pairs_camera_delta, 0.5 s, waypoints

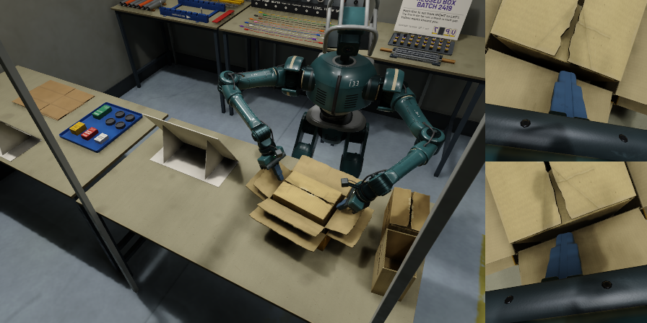R 156 66 1395, 40 85 35, -71 53 -47, 0. L 372 171 1276, -39 45 80, 49 -64 60, 0. Base. Camera 1170, -4 -72 -69

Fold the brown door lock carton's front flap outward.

R: position x=+3 y=+5 z=+4 rotation rx=-3.1 ry=-6.0 rz=-6.0 grip=+1 | L: position x=-2 y=+3 z=+8 rotation rx=-0.6 ry=+4.4 rz=+7.3 grip=+1
